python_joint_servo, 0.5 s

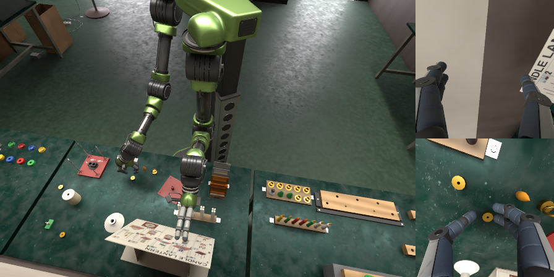R joints -47 24 53 -39 -59 -107, 502 140 47, 0 1 -100, -98 19 0, 29, tips 0 -24 145, 12 22 147, -12 23 146. L joints 60 -5 132 -1 -85 0, 339 665 410, 49 86 -14, -8 -12 -99, 126, tips 0 75 145, 12 -74 147, -12 -74 147. Torso joints 732. Base. Camera 344 823 1176, -25 -52 -81, -92 40 3
right.servo_j([-0.814, 0.417, 0.922, -0.684, -1.031, -1.859])
right.gripper.move(0.029)
right.move_thumb(0.000, -0.024, 0.145)
right.move_index(0.012, 0.022, 0.147)
right.move_middle(-0.012, 0.023, 0.146)
left.servo_j([1.039, -0.089, 2.308, -0.009, -1.488, 0.006])
left.gripper.move(0.126)
left.move_thumb(0.000, 0.075, 0.145)
left.move_index(0.012, -0.074, 0.147)
left.move_middle(-0.012, -0.074, 0.147)
torso.move(0.732)
base.move(0.000, 0.000, 0.000)

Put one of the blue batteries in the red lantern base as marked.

right.servo_j([-0.694, 0.302, 1.214, -0.687, -1.649, -1.382])
right.move_thumb(0.000, -0.023, 0.145)
left.servo_j([1.039, -0.088, 2.306, -0.009, -1.488, 0.006])
